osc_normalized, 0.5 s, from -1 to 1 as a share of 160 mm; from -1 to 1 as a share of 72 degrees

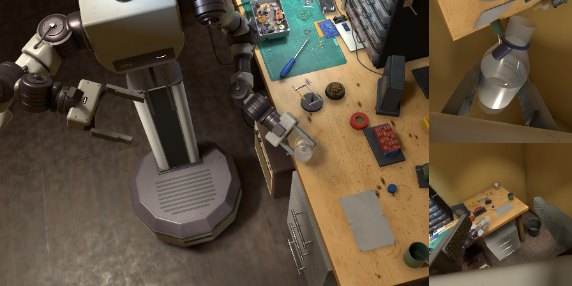R 445 -44 1479, 38 88 -29, 91 -41 -1, 104. L 412 428 1016, 86 49 -11, -32 71 63, 52. Camera 1129 65 2459, -50 5 -86, 23 97 -8

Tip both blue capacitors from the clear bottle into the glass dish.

[0.000, 0.000, 0.000, 0.000, 0.000, 0.000, -1.00, -0.112, 0.110, 0.061, -0.185, -0.182, 0.020, 0.05]
